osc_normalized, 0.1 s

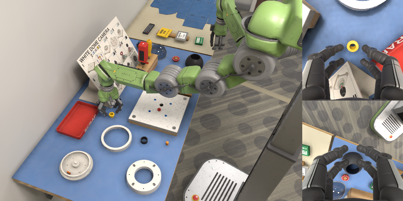R 404 -387 130, 0 1 -100, -64 77 1, 17, tips 18 -17 147, 18 17 146, -18 16 146, -18 -16 146. L 635 271 31, 0 0 -100, 58 82 0, 39, tips 18 27 147, 18 -28 147, -18 -27 147, -18 27 147. Base. Camera -27 900 1042, 38 -57 -72, -82 -57 2

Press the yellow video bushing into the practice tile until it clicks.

[0.000, 0.000, 0.000, 0.000, 0.000, 0.000, 0.72, 0.000, 0.000, 0.000, 0.000, 0.000, 0.000, 0.000, 0.000, 0.000, 0.000, 0.000, 0.000, 0.002, -0.003, -0.008, 0.000, 0.000, 0.000, 0.37, 0.000, 0.000, 0.000, 0.000, 0.000, 0.000, 0.000, 0.000, 0.000, 0.000, 0.000, 0.000, 0.000, 0.000, 0.000]
